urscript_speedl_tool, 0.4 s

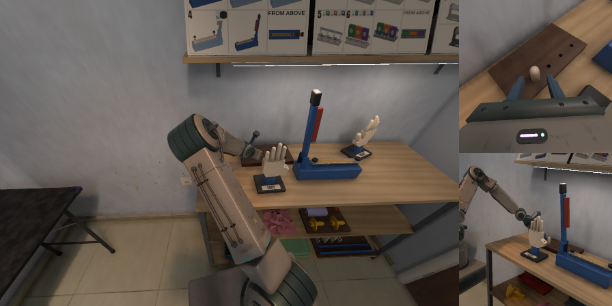R 144 615 698, 42 67 61, 82 0 -58, 47. Base. Camera 705, 0 66 75, 100 0 0

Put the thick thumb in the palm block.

speedl(in_tool([0.000, 0.000, 0.077, 0.02, -0.03, -0.01]), a=5)
rq_move(147)
set_base([0.000, 0.000, 0.000])
